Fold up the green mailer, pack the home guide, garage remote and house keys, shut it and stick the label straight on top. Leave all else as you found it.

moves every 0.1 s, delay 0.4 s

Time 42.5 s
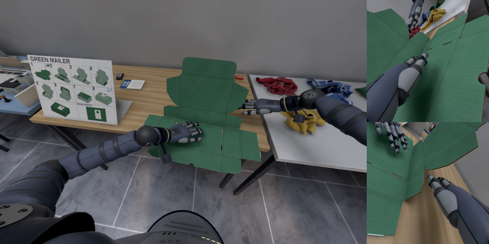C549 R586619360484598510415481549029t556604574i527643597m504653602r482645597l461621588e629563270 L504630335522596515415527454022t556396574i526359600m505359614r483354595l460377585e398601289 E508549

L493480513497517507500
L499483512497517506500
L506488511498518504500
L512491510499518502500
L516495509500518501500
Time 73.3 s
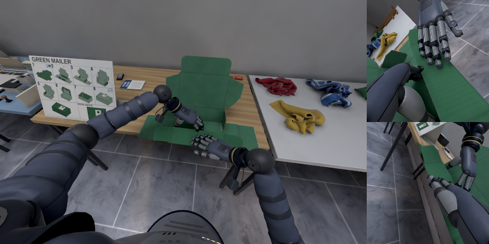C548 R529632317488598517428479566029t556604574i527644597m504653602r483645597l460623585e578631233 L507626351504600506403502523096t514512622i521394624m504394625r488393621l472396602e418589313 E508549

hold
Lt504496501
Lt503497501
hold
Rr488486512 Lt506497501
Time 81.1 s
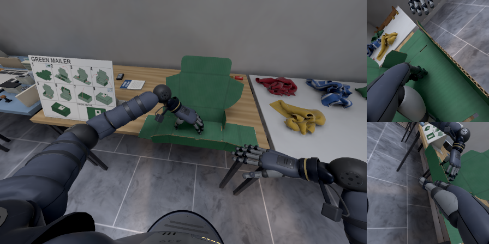C549 R566618295486598510419482555041t574581589i524632609m504643611r483641602l461622587e607616214 L507626350504600506403503523096t515512622i521394624m504394625r488393621l472396602e418589313 E508549

Rt493494498l501499501
Rt496497499
hold
Lm498499501
hold
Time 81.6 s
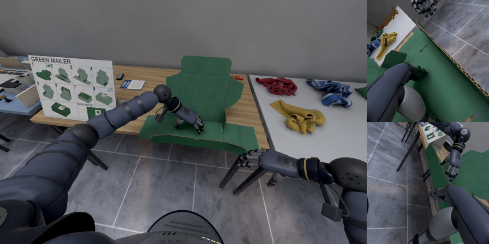C549 R566618295486598510419482555096t519491624i521606624m504607625r487608622l471605602e607616214 L507626350504600506403502523096t515512622i521394624m504394625r488393621l472396602e418589313 E508549

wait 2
R496484507499500499500t500502501i500498501m500497500r500497500l500498501 Lm499499501
R491469514498500498500t500511501i500490501m500489500r500489500l500492504
R482471525497500496500t500511501i500489501m500488500r500488500l500492504e518490558
R474482535496500495500t499507500i500494500m500490500r500490500e508492569
R471488540496499495500t499505500i500496500r500496500l501496502e497493572
R470490540496499495500t500506501r500498500e488493570
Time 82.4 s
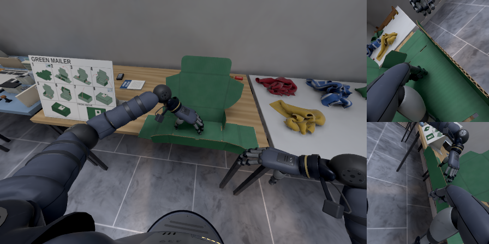C549 R565613297487599510418484555096t515489623i521605625m504605625r487605622l472603603e609615217 L507626350504600506403503523096t515512622i521394624m504394625r488393621l472396602e418589313 E508549

R470490540497500495500t500503500i500497500e481492565
R472492537497500495500e478491557
R483506524498499497500e485498526
R494523510t500499500
R501532502 Lm498499501
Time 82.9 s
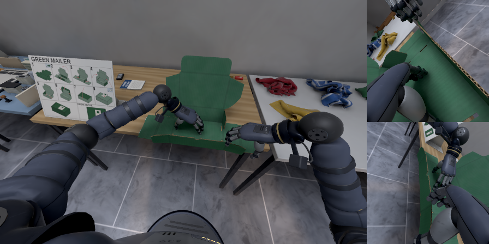C549 R551604314496600502417496555076t515502625i521593626m505593625r488594622l473595607e611610252 L507626350504600506403503523096t515512622i521394624m504394625r488393621l472396602e418589313 E508549

R502531501501499500500
R502520504500493500500
R502508507500486500500
R503502509500483500500
R502501509500482500500t500504500i500496500m499496500r500496500l500497501
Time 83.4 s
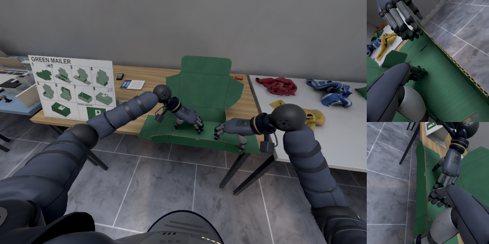C549 R545612322500600500416500555076t515501624i521592625m505593625r488593622l473594607e605611263 L506626350504600506403503523096t515512622i521394624m504394625r488393621l472396602e418589313 E508549

R502501509500482500500t500512500i500488500m499488500r500489500l500489502 Lm498499500
R502501509500483501500i500488500m500488500r500489500
R502501509499485501500t499507500i500494500m500493500r500493500l500495501
R500502510499488500500t499507500i500497500m500499500r500495500l500496500
R498502513500493500500t499514499i500494500m500498500r500496500
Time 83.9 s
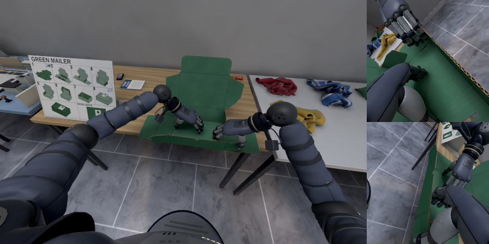C549 R546616325501600500405500531073t516503624i521591625m504591625r488591622l473592608e606610264 L507626350504600506403503523096t515512622i521394624m504394626r488393621l472396602e418589313 E508549

R497501514500497500500t500518498i500491499m500496499r500495500l500495500
R495501513t500516498
R494501512t499497500i501501500m500498500r500499500l499500500
R494501510t498491501r500501500l500501500
Rt497489501
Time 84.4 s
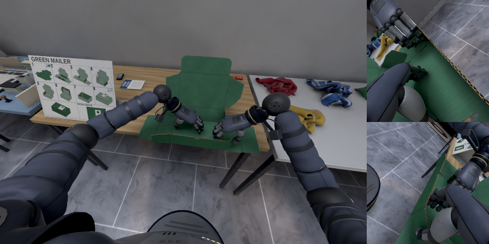C549 R546616329500600500401500510048t516516624i520579625m504581625r488580622l473581609e604607271 L507626350504600506403502523096t515512622i521394624m504394625r488393621l472396602e418589313 E508549

Rt498493500
Rt498497500
L500501502500500500500
R500501502t498501500 Lm499499501
Rt499502500
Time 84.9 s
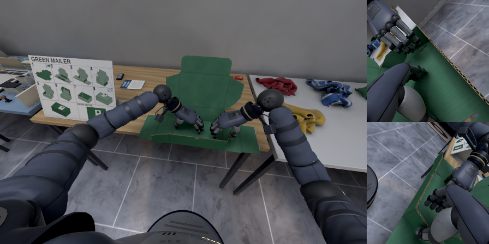C549 R543615333500600500400500510049t515514625i521577625m504578625r488578622l472581609e601606275 L507626350504600506403502523096t515512622i521394624m504393625r488393621l472396602e418589313 E508549

Rt499503500 L500502499t499500501m501501500
Rt499504500 Lt498500500
Rt500505499 Lt498499500m502501499
Lt498498500
Rt500505499 Lt498497501m501501500
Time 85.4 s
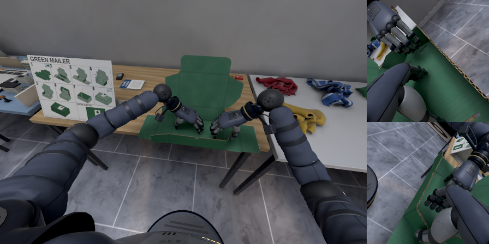C549 R543615333500600500401500510051t514511625i521578625m504578625r488578622l473581609e601605274 L507625350504600506403502523096t518510623i521394624m502392626r488393621l472396602e418589312 E508549

Rt500504500 Lt498497500
R498500501 L498506500499500500500t498497500
R496500503 L497513499498499500500t498497500
R495500503 L497516499t498497501
R497501503 L497516499498500500500
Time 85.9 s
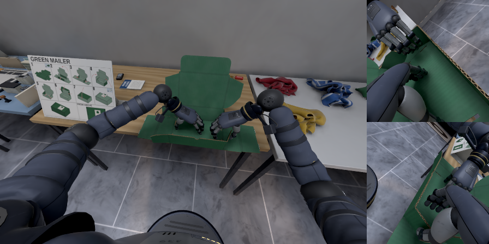C549 R543616333500600500401500510047t514515624i521578625m504578625r488578622l473581609e601606274 L507626350503600506403502523096t517510623i521394624m504394625r488393621l472396602e418589312 E508549

R504495499 L497516500
R513484492t501502500 Lm501500501
R515473489e517486499
R510467491t501500500i500501500r500501500l500501500e519479504
R508475493500504501500t500499500i500502500m500501500e517485499 Lt501497501
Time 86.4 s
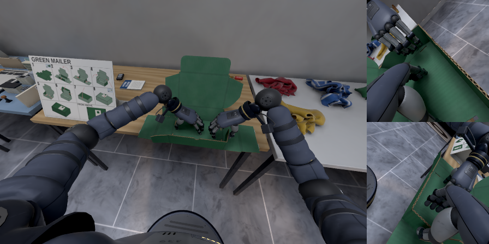C549 R542615334500600500401500510046t514516624i521578625m504578625r488578622l473581609e600606276 L507626350503600506402502522096t514511622i521394624m503394625r488393621l472396602e418589313 E508549

R510489492500510502500t500497500
R513499490501515503500r500501500
R513502490501516504500 Lm501500501
R513502490501516504500 Lt502497500
R513502490501516504500
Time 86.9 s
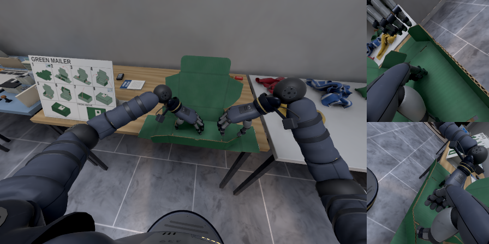C549 R548602328499600501401499514047t515517624i521579625m504578625r488579622l472581610e608599275 L507626350503600506402502522096t514511622i521394624m503394625r488393621l472396602e418589313 E508549

R513502490501516503500 Lm502500501
R513502490501516503500
R512502489502516504500 Lm502501502
R513502489502516504500 Lt502498501
R513501490501516503500 Lm501501502
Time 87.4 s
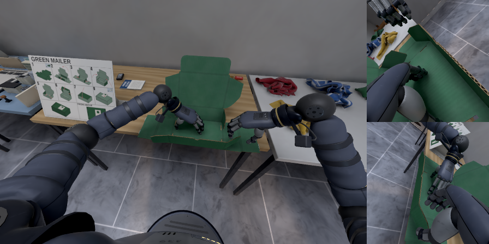C549 R555602322493600505410492542049t515515624i521579625m504579625r487580622l472581610e616602260 L507626350503600506402502522096t514511622i521394624m504393625r488393621l472396602e418589313 E508549

R513501490501516503500
R509502493501511502500
R504502498500505501500 Lt502497501
R501501502 Lt503497501
Lm501500500
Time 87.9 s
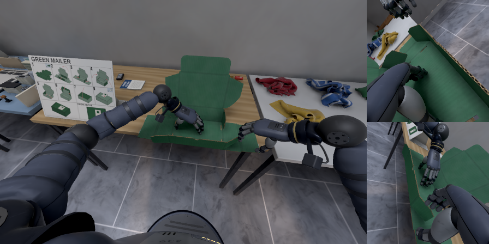C549 R562602315489599511427484567049t515515624i521579625m504579625r487580622l472581610e621603243 L507626350504600506402503522096t515511622i521394624m504394626r488393621l472396602e418589313 E508549

hold
hold
hold
hold
hold
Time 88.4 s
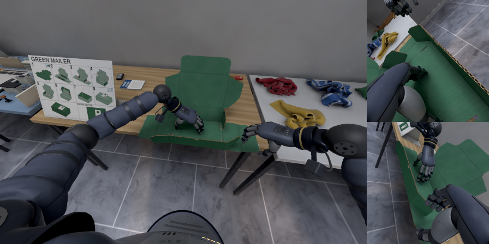C549 R564602313488598513433482572049t515515624i521579625m504579625r487580622l472581609e622603236 L507626350504600506402503522096t515511622i521394624m504394626r488393621l472396602e418589313 E508549

hold
Lt503498500
hold
hold
hold
Lt504498501
hold
Lm501501501
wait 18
R494520497501501501500t500503500i500497500m500497500r500497500l500498500e490513483
R488539493503503503500t500505500i500498500m500499500
R485547490503503504500t500502500i500497500m500498500
R487542492503504503500t500505500i500498500m500499500
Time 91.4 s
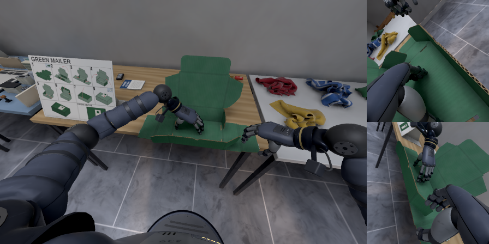C549 R563602313488598513432483572049t515515624i521579625m504579625r487580622l472581609e622603236 L507626350504600506403502522096t515511622i521394624m504394625r488393621l472396602e418589313 E508549

R496526505502506501500t500499500i500499500
R505509518500509499500
R506500525498512499500
R501498523498515499500
R496497521498516499500
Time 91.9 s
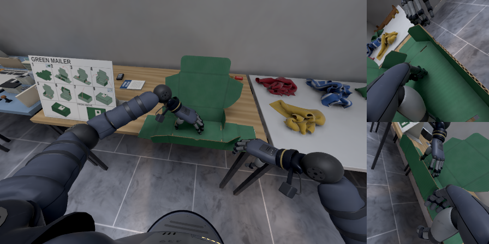C549 R558621310484597518437476574042t515519624i521576625m504577625r488577622l472580609e614612221 L507626350504600506403502522096t515511622i521394624m504394625r488393621l472396602e418589313 E508549

R492496518498516499500
R490497516497516499500
R487498513497515499500
R484499510497514499500
R482499508496512499500
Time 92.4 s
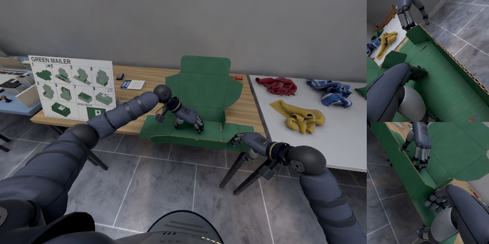C549 R559620320490598519457479588044t515517624i521576625m504576625r488577622l472580609e608617229 L507626350504600506402502522096t515511622i521394624m504394625r488393621l472396602e418589313 E508549

R481500507496511498500
R481500507495511499500i500501500
R478501508494512499500
R475502509493512499500i500502500
R475503508494511499500 Lm500500502
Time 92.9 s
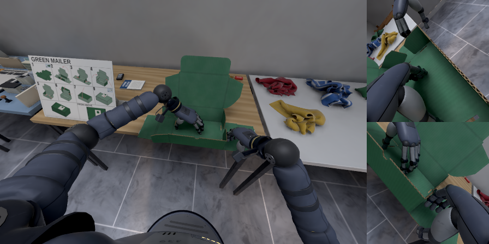C549 R551619325496599515481485597043t515517624i521576625m504576625r488577622l472580609e596624242 L507626350504600506402502522096t515511622i521394624m504394625r488393621l472396602e418589313 E508549

R478502507496510500500t500504500i500497500m500496500r500495500l500497500
R481502506496506500500t500512500i500501500m500488500r500488500l500489500
R485503506495501500500i500501500r500488500e489496516
R490503505496499500500t500511500m500488500r500489500l500489500e499495513
R494501504498500500500t500503500m500495500l500495500e504495509 Lm501500500
